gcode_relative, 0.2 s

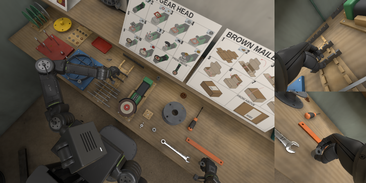R 331 -553 52, 0 0 -100, 100 8 0, 17, tips 13 24 104, 20 54 105, 5 53 105, -8 36 47, -18 35 42. L 503 222 46, 0 0 -100, -100 1 0, 15, tips 13 -26 105, 19 -53 105, 6 -53 105, -8 -34 55, -18 -33 50. Base. Camera 190 -158 1013, 29 18 -94, 57 -82 2

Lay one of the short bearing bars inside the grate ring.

T1 G91 G1 X0.0 Y0.0 Z0.0 A0.0 B0.0 C0.0 S2.3
T2 G91 G1 X0.7 Y0.5 Z-1.6 A0.0 B0.0 C0.0 S15.2
